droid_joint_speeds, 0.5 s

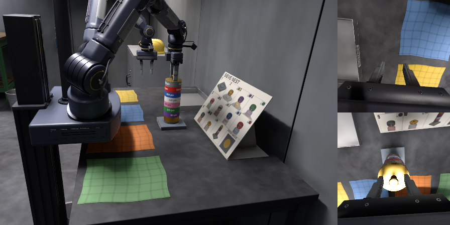R joints -42 50 -1 80 -15 65 49, 437 103 254, 0 0 -100, 1 -100 0, 49. L joints 24 11 -3 115 -23 47 -101, 346 382 212, 0 -1 -100, -100 -1 0, 44. Torso joints 573. Base. Camera 133 -1077 552, 22 90 -37, 97 -22 5

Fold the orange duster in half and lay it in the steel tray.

[-0.03, -0.10, 0.01, -0.13, 0.02, 0.23, -0.02, 0.55, 0.00, 0.00, 0.00, 0.00, 0.00, 0.00, 0.00, 0.60, 0.000, 0.000, 0.000, 0.000]
